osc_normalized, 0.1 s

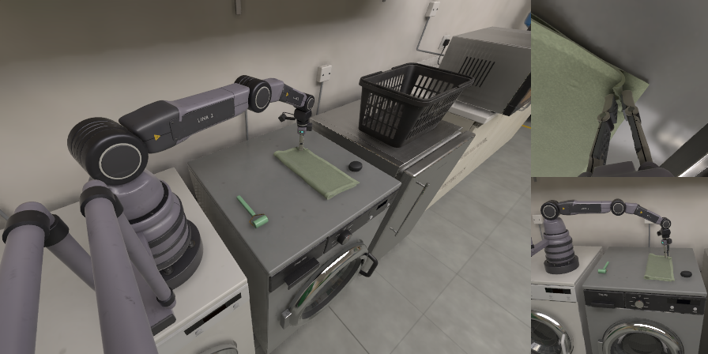R 624 157 31, 10 2 -99, 71 70 9, 6. Camera 28 -431 575, 43 62 -66, 82 -57 0

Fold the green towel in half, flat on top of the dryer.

[0.021, 0.017, 0.017, 0.010, -0.029, 0.003, 0.25]
